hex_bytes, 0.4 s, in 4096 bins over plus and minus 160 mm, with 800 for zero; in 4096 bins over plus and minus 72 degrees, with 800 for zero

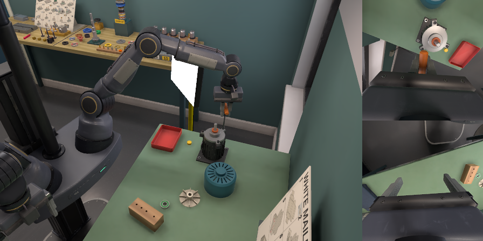R -380 669 380, 0 100 0, 52 0 85, 110. L 186 713 931, -1 100 0, -100 -1 1, 15. Camera 1751, 0 63 78, 100 0 0

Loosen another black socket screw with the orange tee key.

8008008008008008000007FF80C7CB7FA8023B8FFF
